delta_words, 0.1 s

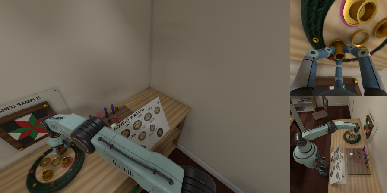R -553 707 372, -22 97 -6, -75 -21 -62, 22, tips 0 -19 145, 17 10 146, -17 10 146. Base. Camera 782, 0 60 80, 100 0 0

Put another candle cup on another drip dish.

R right 1 near 1 tipnear 2 cw 7 close 15t500515492i478489487m520490489 B500500500
